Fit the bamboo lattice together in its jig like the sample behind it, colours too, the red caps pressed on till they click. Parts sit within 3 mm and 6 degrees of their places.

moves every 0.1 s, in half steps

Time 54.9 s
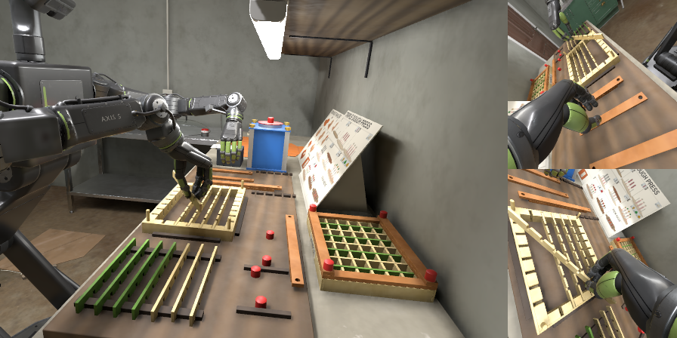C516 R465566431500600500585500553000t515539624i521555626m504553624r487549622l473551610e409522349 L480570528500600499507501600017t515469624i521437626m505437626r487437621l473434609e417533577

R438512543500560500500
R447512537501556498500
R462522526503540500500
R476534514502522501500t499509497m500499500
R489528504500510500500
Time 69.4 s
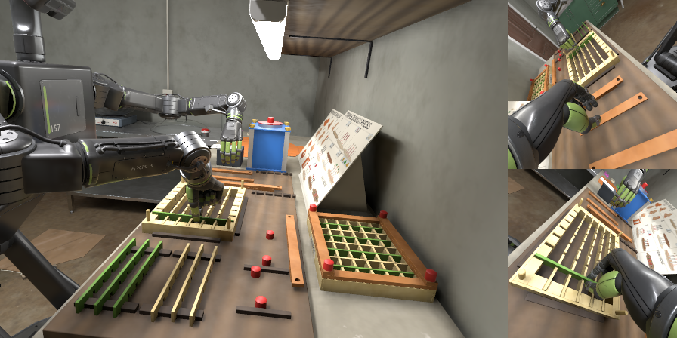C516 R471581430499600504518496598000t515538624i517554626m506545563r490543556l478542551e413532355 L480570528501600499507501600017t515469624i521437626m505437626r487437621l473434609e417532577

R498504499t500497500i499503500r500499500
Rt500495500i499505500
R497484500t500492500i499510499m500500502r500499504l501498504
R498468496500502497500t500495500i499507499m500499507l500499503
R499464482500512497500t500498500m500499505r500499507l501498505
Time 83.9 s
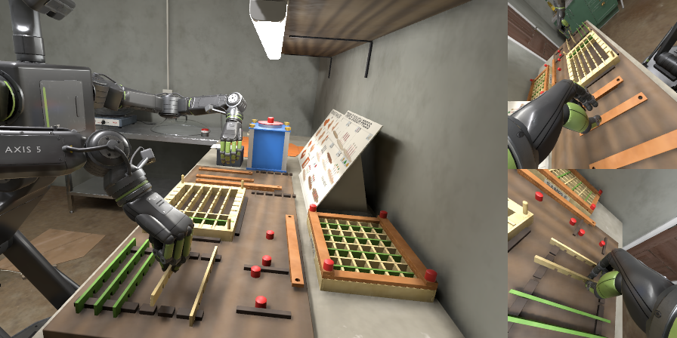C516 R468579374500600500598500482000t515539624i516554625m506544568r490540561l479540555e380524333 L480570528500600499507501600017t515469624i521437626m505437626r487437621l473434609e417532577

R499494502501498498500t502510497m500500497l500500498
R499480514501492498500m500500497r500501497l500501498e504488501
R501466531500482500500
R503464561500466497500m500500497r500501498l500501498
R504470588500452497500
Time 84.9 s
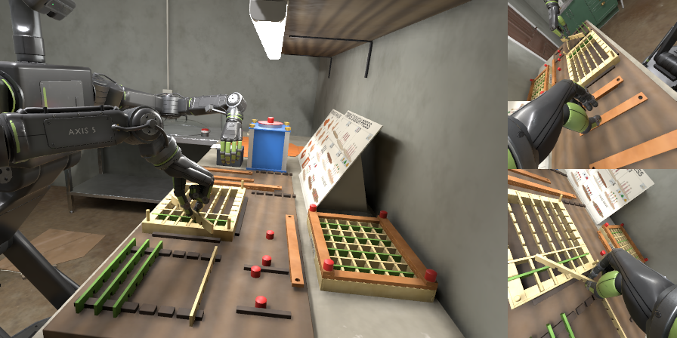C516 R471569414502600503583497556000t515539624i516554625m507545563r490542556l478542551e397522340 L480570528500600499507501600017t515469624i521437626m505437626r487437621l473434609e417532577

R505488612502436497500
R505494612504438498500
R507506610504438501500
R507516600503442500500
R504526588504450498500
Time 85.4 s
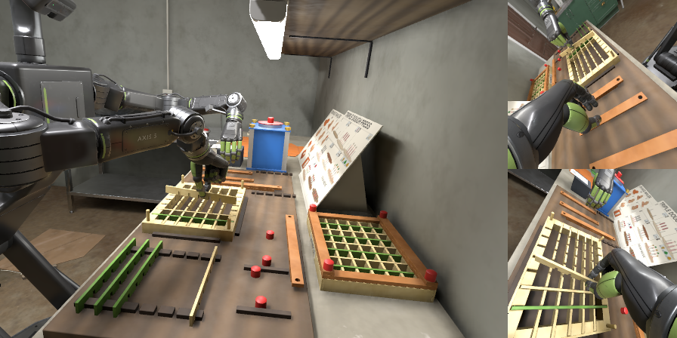C516 R473570444499600506539494592000t515539624i516554625m507545563r489543556l478542551e416526357 L480570528500600499507501600017t515469624i521437626m505437626r487437621l473434609e417532577

R502524568504460498500
R500520548503470500500
R500514526501484498500
R500508510501494498500
R499502502
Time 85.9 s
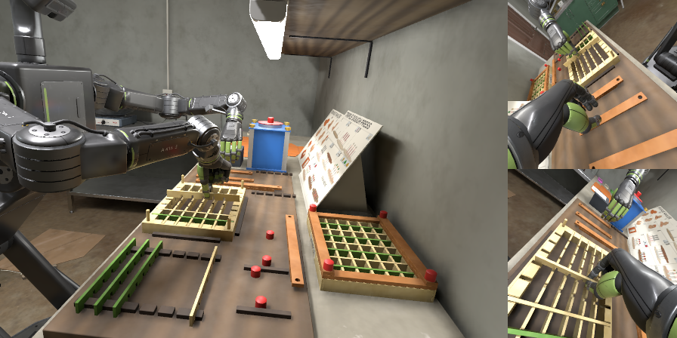C516 R474575454498600508520492598000t515539624i516554625m507545563r489543556l478542551e423531368 L480570528500600499507501600017t515469624i521437626m505437626r487437621l473434609e417532578

hold
hold
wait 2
R498498496
R497498495
hold
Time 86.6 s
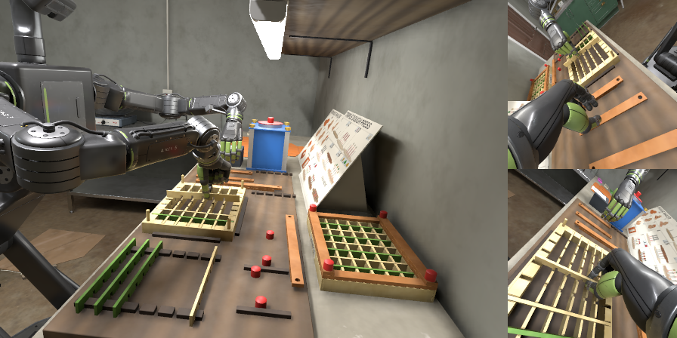C516 R473575454498600508521492598000t515539624i516554625m507545563r489543556l478542551e423532368 L480570528500600499507501600017t515469624i521437626m505437626r487437621l473434609e417532577

hold
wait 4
R497502500498496499500
R498508503498494499500e504498508
R496514505
R495514503
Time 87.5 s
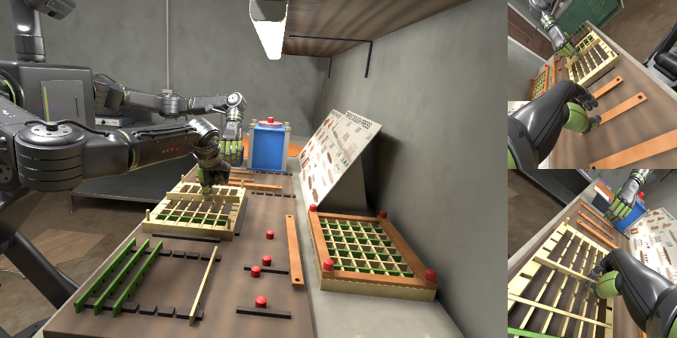C516 R473577455499600508518493598000t515539624i516554625m507545563r489543556l478542551e423532369 L480569528501600499507501600017t515469624i521437626m505437626r487437621l473434609e417532577

R494512498502500501500
R498506496502500504500
R501504496
R500504497499500504500
R500508497500500503500
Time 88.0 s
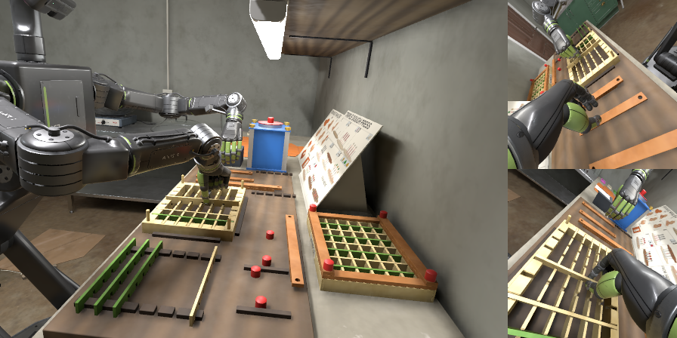C516 R473580454496600508518493598000t515539624i516554625m507545563r489543556l478542551e423533369 L480570528500600499507501600017t515469624i521437626m505437626r487437621l473434609e417532577

R498512499
hold
hold
R498498499
hold
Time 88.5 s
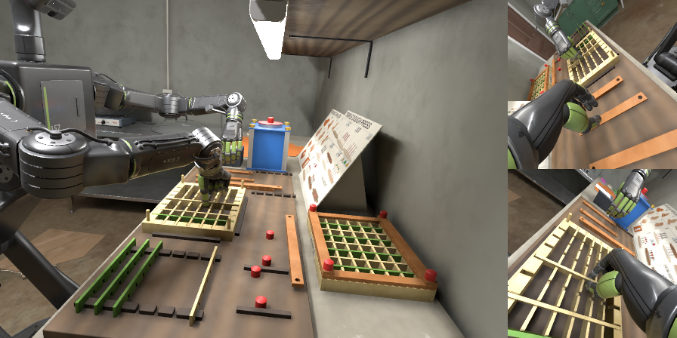C516 R473582454495600508518493598000t515539624i516554625m507545563r489543556l478542551e423534370 L480570528500600499507501600017t515469624i521437626m505437626r487437621l473434609e417532577

Rt500507498i501492498
R498502499t500502499i500497499
R497504498t500499500i500501500
R497504498t500497500i500503500
Rt500496500i499505500
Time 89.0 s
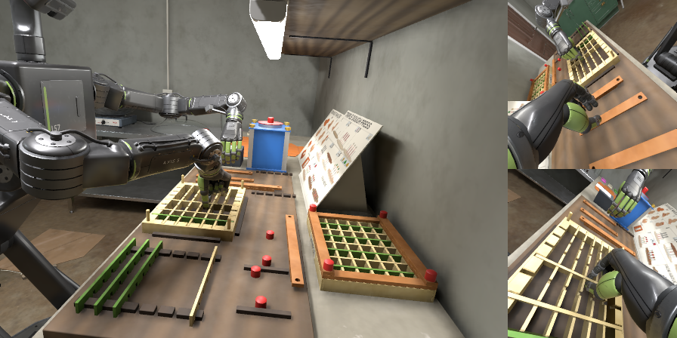C516 R473583454495600508518493598000t515537624i516556625m507545563r489543556l478542551e423535370 L480570528500600499507501600017t515469624i521437626m505437626r487437621l473434609e417532577

R498484499t500494500i499507500m500499505r500499502l501498503
R497468498i499505500m500499504r500498506l500499503
R492462481498510499500m500499507r500500505l501498506
R487470462498522499500i500501500r500500503l500499504
R481482434498536499500m500501504r500500502e457476432
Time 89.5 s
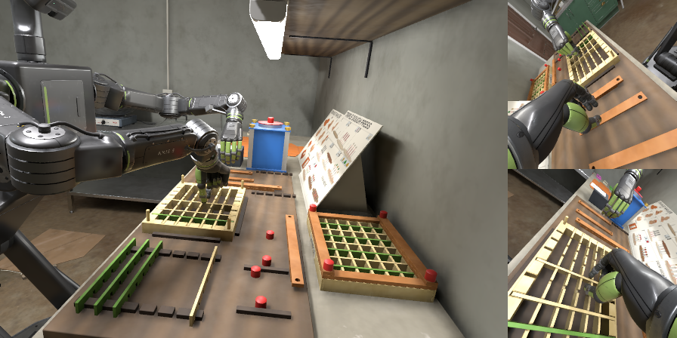C516 R473577452496600508524493597006t515532624i515562625m507543569r490541561l478540556e421531365 L480570528500600499507501600017t515469624i521437626m505437626r487437621l473434609e417532577

R474492410498550499500t500499501m500500502r500500502l500500502e440474419
R470496397497558500500m499500502r500500502
R468496393497560500500m499500502r500500502l501500502
R471498392497562500500m500500502
R469502391496562502500r500499501
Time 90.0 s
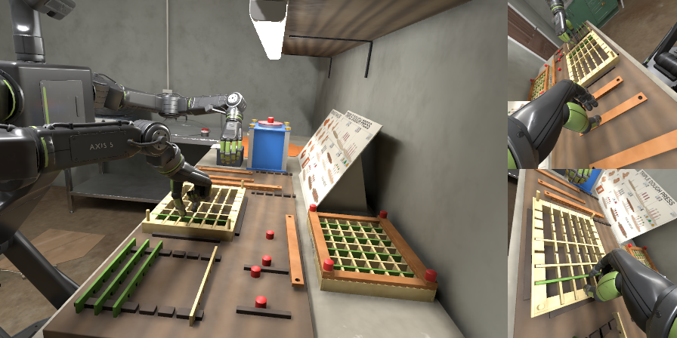C516 R465575423501600506572495570008t515530625i515563625m506543573r490541565l478540559e400526343 L480570528501600499507501600017t515469624i521437626m505437626r487437621l473434609e417532577

R469504391496562502500m500500501r500499501
R471504392496564502500
R469504391498564503500
R471504392498562503500
R475504400496558502500
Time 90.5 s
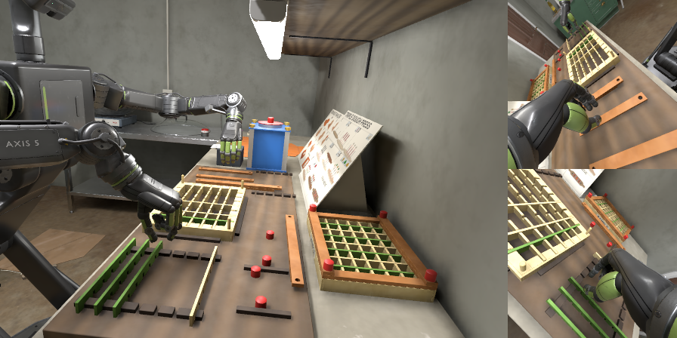C516 R458577392501600503599498517008t515530625i515563625m506543574r490540566l479540559e378524332 L480570528500600499507501600017t515469624i521437626m505437626r487437621l473434609e417532577

R476504412496550502500
R479506430499540502500
R484506449499530502500
R492504471499518502500
R496502486499508502500
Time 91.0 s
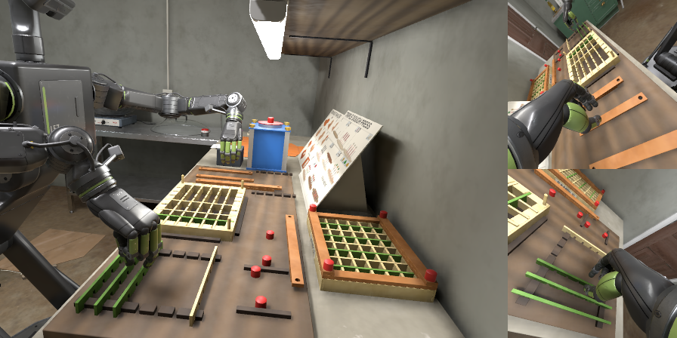C516 R453579375500600501598500483008t515530625i515563625m506543574r490540566l479540559e368522330 L480570528500600499507501600017t515469624i521437626m505437626r487437621l473434609e417532577

hold
R498498499
R497498500500500500500
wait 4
R499498502
R500498503
hold
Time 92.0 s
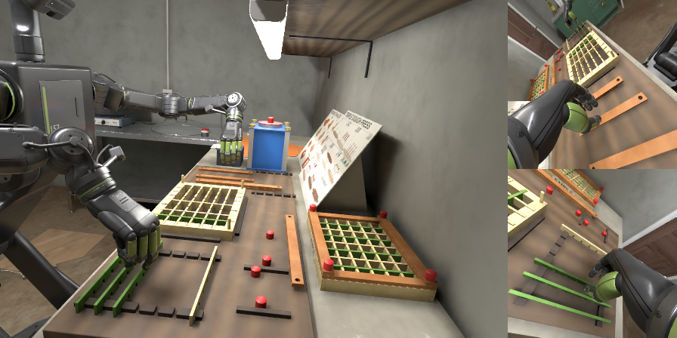C516 R453579375500600501598500482008t515530625i515563625m506543574r490540566l479540559e368522330 L480570528500600499507501600017t515469624i521437626m505437626r487437621l473434609e417532577

hold
hold
R499516502t500506500i500495500
R499532502
R499528502t500506500i500495500e506498499
R497512500t500506500i500495500e503496500
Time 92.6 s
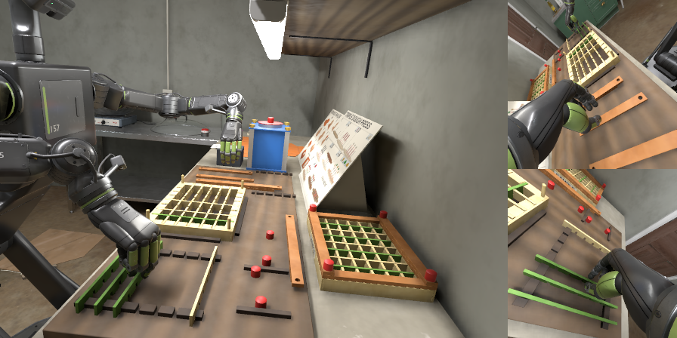C516 R453584375500600501598500482000t515536625i516558626m506543574r490540566l479540559e369523330 L480570528500600499507501600017t515469624i521437626m505437626r487437621l473434609e417532577

Rt500506500i500495500
R497500500t500506500i501494500
Rt501505498i501496498
Rt501509496i501492496m500500498r500500499l500500499
R498494499t502513495i502488495m500500497r500500497l501500497
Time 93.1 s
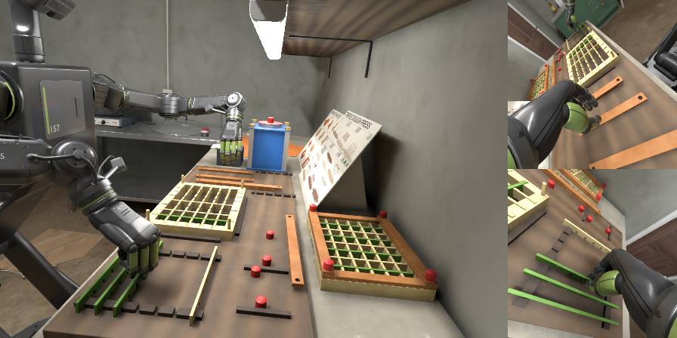C516 R453585375500600501598500482000t515540625i516555626m506544574r490540565l478540559e370523330 L480570528501600499507501600017t515469624i521437626m505437626r487437621l473434609e417532577

R497484500m500500497
R497470500m500500497r500500497
R499466502m500500497r500500497l500500498
R499476502m500500497l500500498
Rm500500497r500501497l500501498
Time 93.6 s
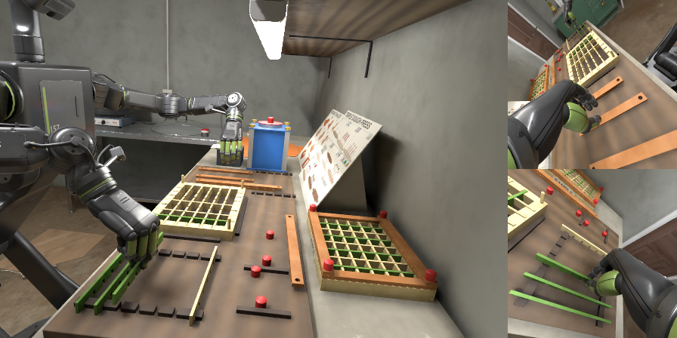C516 R453579375500600501598500482000t515540625i516555626m506544569r490540561l479540555e369522330 L480570528501600499507501600017t515469624i521437626m505437626r487437621l473434609e417532577

hold
Rm500500497r500501497l500501498
R499496502501498498500
R502484517501490498500m500500497r500501498l500501498
R507472536500478500500
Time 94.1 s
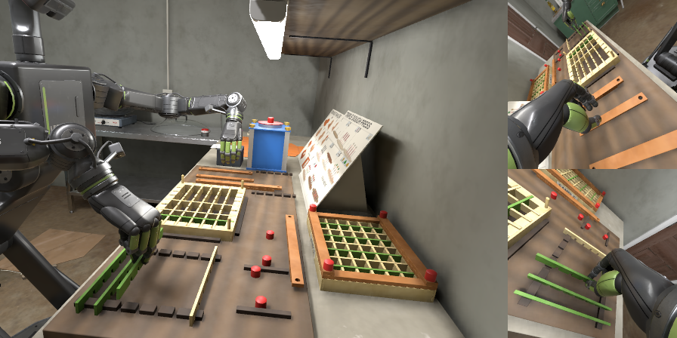C516 R454577377500600501599500487000t515540625i516555626m506544564r490542557l478541552e369521330 L480569528501600499507501600017t515469624i521437626m505437626r487437621l473434609e417532577

R514468560498462499500
R520470577500450497500m500501499r500501499l500500499
R524476588501442498500
R525482594501440498500
R525484597502438497500e567498522
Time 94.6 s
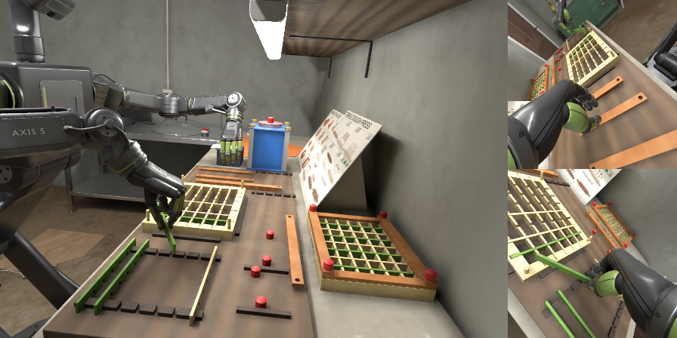C516 R460571400501600501593498537000t515540625i516555626m506545563r490543556l478542551e382522334 L480570528500600499507501600017t515469624i521437626m505437626r487437621l473434609e417532577

R525486597502436497500
R525486597501438498500
R525486597501438498500
R525488594502436497500
R523494593502438497500
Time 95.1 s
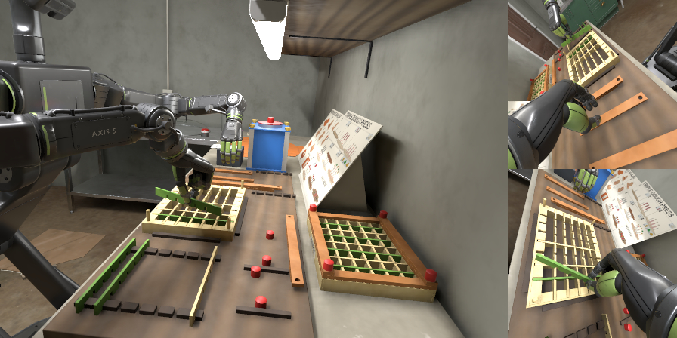C516 R468568427501600504555496583000t515540625i516555626m506545563r490543556l478542551e403523345 L480570528500600499507501600017t515469624i521437626m505437626r487437621l473434609e417532577

R523510587501442498500
R520526577501448498500
R514530560503460500500
R509526543503470500500
R504516524501482498500
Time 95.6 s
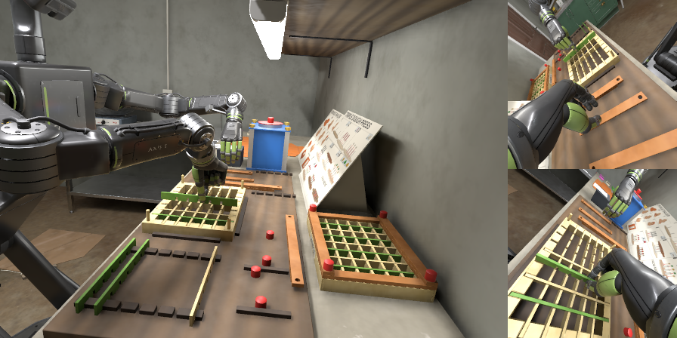C516 R472574445499600506519495598000t515540625i516555626m506545563r490543556l478542551e419530361 L480570528500600499507501600017t515469624i521437626m505437626r487437621l473434609e417532577

R501508508501492498500
hold
R498500499
hold
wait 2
R497498498
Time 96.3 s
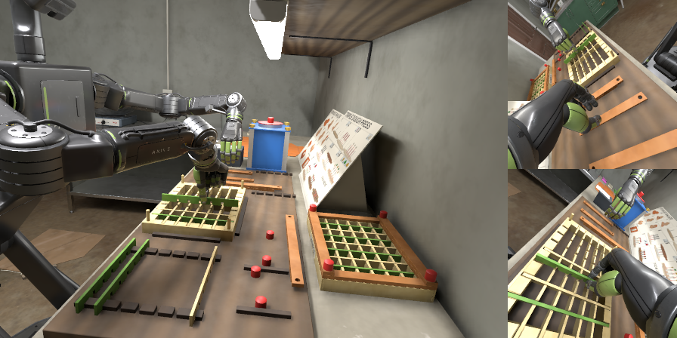C516 R473575446500600506517494598000t515540625i516555626m506545563r490543556l478542551e420531363 L480570528500600499507501600017t515469624i521437626m505437626r487437621l473434609e417532577

R497498495
hold
hold
hold
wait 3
R496500502498502496500e500490497
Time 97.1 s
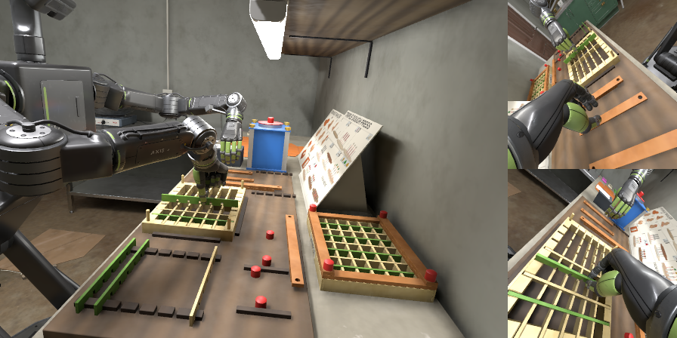C516 R472575445500600506518494598000t515540625i516555626m506545563r490543556l478542551e420531362 L480570528500600499507501600017t515469624i521437626m505437626r487437621l473434609e417532577

R495504503499502494500
R493508502501502496500
R493514502
R496510499
R498508496500500503500
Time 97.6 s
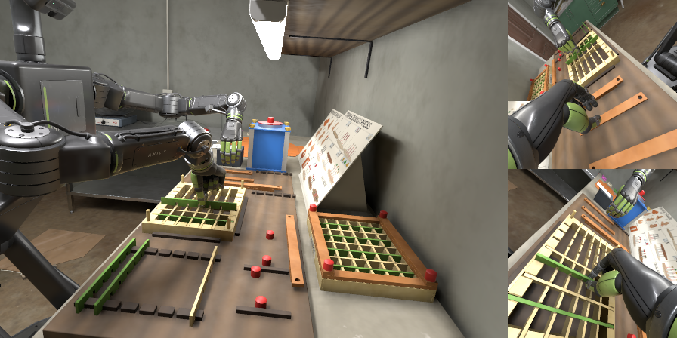C516 R472578446503600506519494598000t515540624i516555626m506545563r490543556l478542551e419531362 L480570528500600499507501600017t515469624i521437626m505437626r487437621l473434609e417532577

R499504494501500506500
R501504496501500506500
R501508498
R498512499
hold
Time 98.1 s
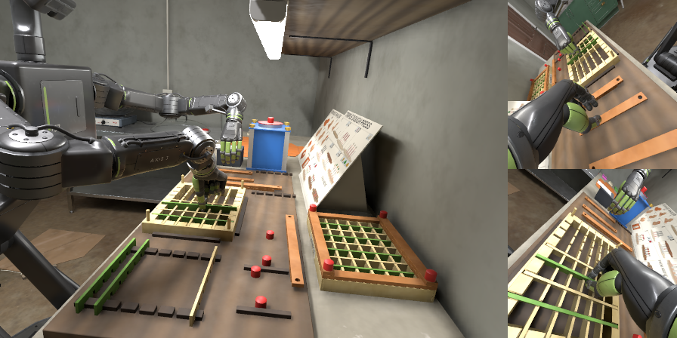C516 R472581446499600506519494598000t515540624i516555626m506545563r490543556l478542551e419533363 L480570528500600499507501600017t515469624i521437626m505437626r487437621l473434609e417532577

R498500499
hold
hold
R497502498t501508497i501491496
R496506499t500503499i500497499
